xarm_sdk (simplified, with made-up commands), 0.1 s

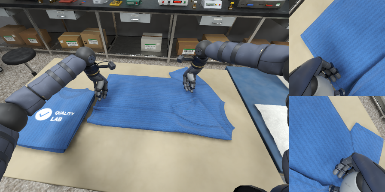R 577 -311 55, -56 -7 -83, 82 10 -56, 24, tips 15 27 124, 21 66 125, 4 67 125, -12 67 122, -27 69 109. L 575 158 57, -53 16 -83, -79 25 56, 24, tips 15 -27 125, 21 -66 125, 4 -66 125, -12 -67 122, -28 -68 110. Base. Head -7 49. Camera 128 -9 550, 66 -8 -75, -12 -99 0
right.set_servo_cartesian([576.8, -311.2, 54.9, -145.8, 0.0, 96.7])
right.set_gripper_position(216)
right.move_thumb(15.0, 26.9, 124.5)
right.move_index(21.1, 66.1, 125.0)
right.move_middle(3.9, 66.5, 125.2)
right.move_ring(-12.4, 67.0, 121.8)
right.move_little(-27.4, 68.8, 109.2)
left.set_servo_cartesian([575.4, 157.6, 57.4, 146.2, 0.0, -107.2])
left.set_gripper_position(214)
left.move_thumb(14.8, -27.2, 124.6)
left.move_index(21.0, -66.5, 125.3)
left.move_middle(4.1, -66.4, 125.3)
left.move_ring(-12.2, -67.0, 121.7)
left.move_little(-28.0, -68.4, 109.6)
base.move(0.0, 0.0, 0.0)
head.move(-6.9, 48.7)

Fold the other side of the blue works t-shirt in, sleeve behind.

right.set_servo_cartesian([582.8, -310.9, 64.3, -148.8, 0.2, 96.7])
right.move_thumb(15.0, 27.0, 124.5)
right.move_index(21.1, 66.2, 125.0)
right.move_middle(3.9, 67.0, 125.1)
right.move_little(-27.3, 69.0, 109.2)
left.set_servo_cartesian([581.1, 155.7, 65.7, 149.2, 0.0, -106.7])
left.set_gripper_position(217)
left.move_thumb(14.8, -27.3, 124.6)
left.move_index(21.3, -66.7, 125.3)
left.move_middle(4.1, -66.5, 125.4)
left.move_ring(-12.2, -66.4, 121.7)
left.move_little(-28.0, -68.5, 109.5)
head.move(-6.8, 48.7)
